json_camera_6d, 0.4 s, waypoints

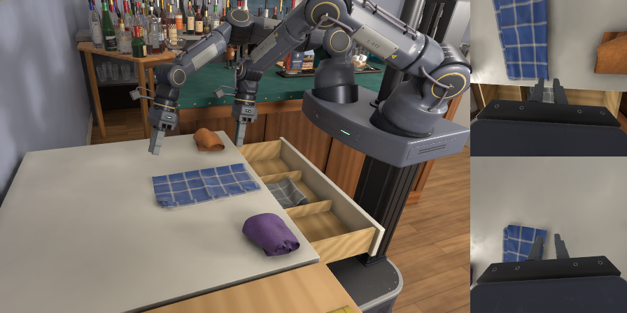R -241 -20 906, -25 96 12, -53 -24 82, 23. L 10 -47 978, -14 96 24, -23 -26 94, 18. Base. Camera 1301, 4 -87 -49
{"right": {"position": [-0.241, -0.020, 0.906], "rotation": [-0.812, -0.144, -0.565, -0.526, -0.237, 0.817], "gripper": 0.023}, "left": {"position": [0.010, -0.047, 0.978], "rotation": [-0.963, -0.079, -0.258, -0.229, -0.265, 0.937], "gripper": 0.018}, "base": [0.000, 0.000, 0.000]}

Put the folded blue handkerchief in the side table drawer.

{"right": {"position": [-0.231, -0.031, 0.912], "rotation": [-0.685, -0.016, -0.728, -0.703, -0.245, 0.668], "gripper": 0.028}, "left": {"position": [0.008, -0.032, 0.936], "rotation": [-0.984, -0.180, -0.009, 0.053, -0.336, 0.940], "gripper": 0.028}, "base": [0.000, 0.000, 0.000]}
